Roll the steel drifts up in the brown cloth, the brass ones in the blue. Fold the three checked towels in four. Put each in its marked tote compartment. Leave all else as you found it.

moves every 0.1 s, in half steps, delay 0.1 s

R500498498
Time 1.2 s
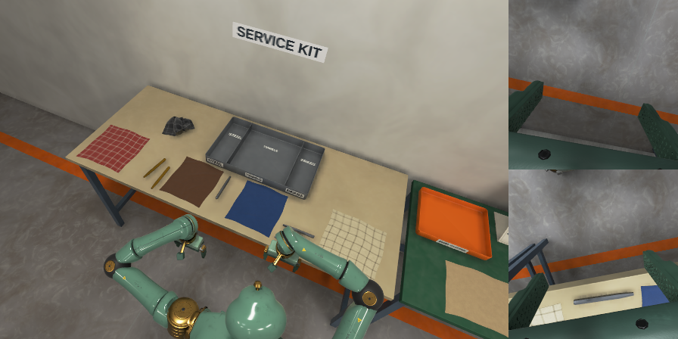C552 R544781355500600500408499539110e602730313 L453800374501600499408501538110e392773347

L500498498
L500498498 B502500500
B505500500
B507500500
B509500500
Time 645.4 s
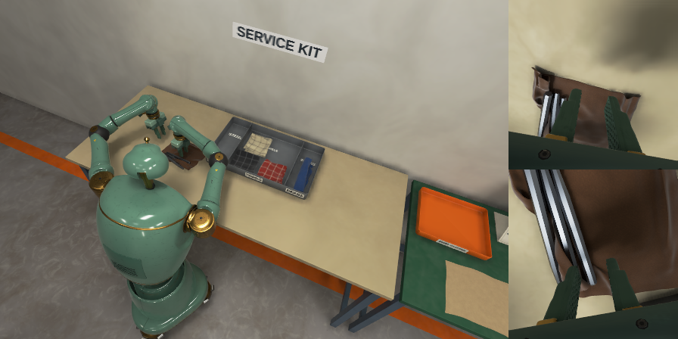C552 R421809517500600499550501587034e475767471 L388805544520597485550503586028e324771511

R434496459502500498500e465480501 L452482472497500483500
R460498473 L471488481498500489500
R485498490
L502500498498500500500
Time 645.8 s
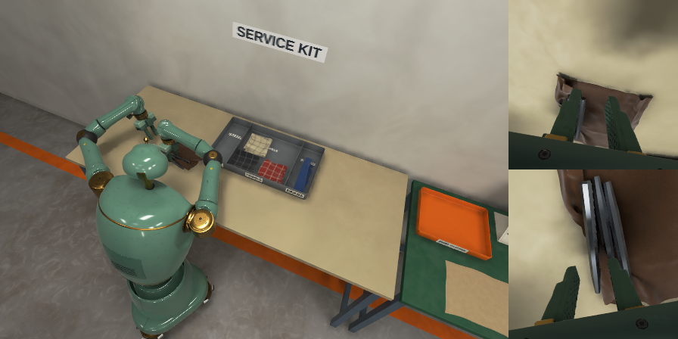C552 R410808510501600500550499587034e469764471 L380802540530594484550499586028e311772504

hold
hold
hold
R502498498
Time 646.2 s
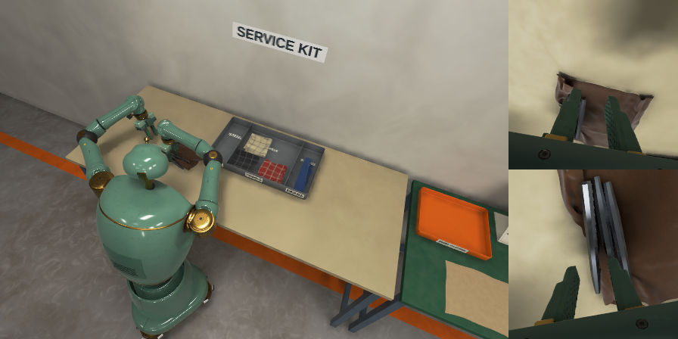C552 R410808511500600500550500587034e469764471 L380802540530594483550500587028e311772504

hold
hold
R500498500
R500498500
hold
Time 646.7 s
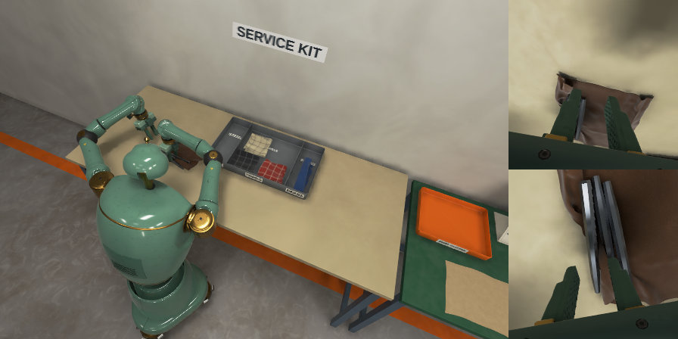C552 R410808511500600500550500587034e469764471 L380802540530594483550500587028e311772504

R498506498500504500496
R496518497500510500500
R494526499500514500496
R492528499500516500500
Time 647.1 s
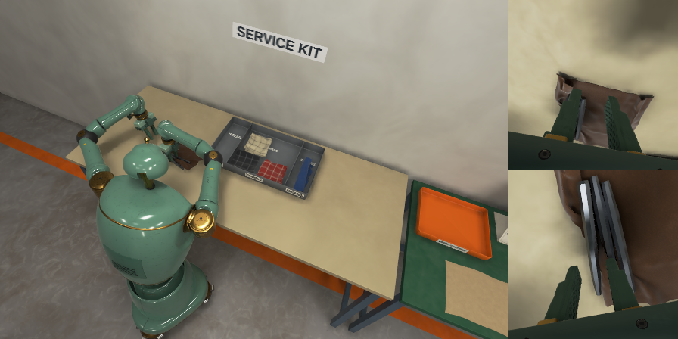C552 R410810511500600500553500585030e469765471 L380802540530594483550500587028e311772504

R494524499500512500500
R498518498
R500514498
R500512500
